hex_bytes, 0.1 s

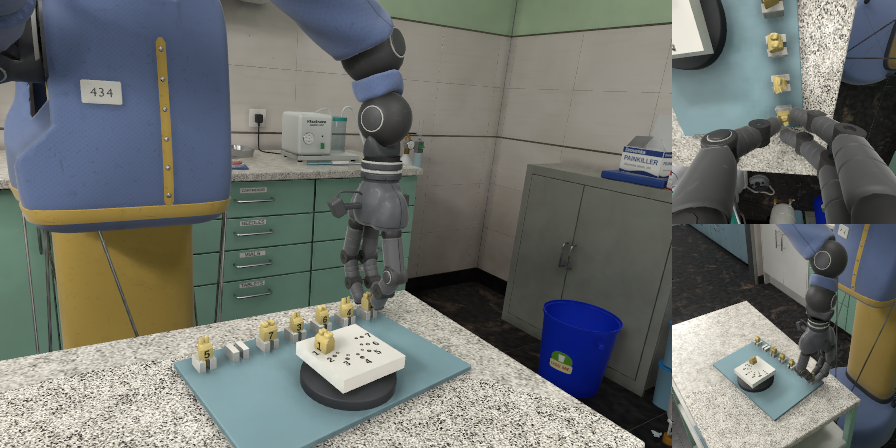R 76 295 680, 2 100 -3, -47 3 88, 3, tips 0 -15 176, 15 16 178, -15 5 176. Base. Camera 1201, 2 27 96, 100 -6 0

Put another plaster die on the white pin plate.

800800800800800800FFF800800800800800800800800800800800800
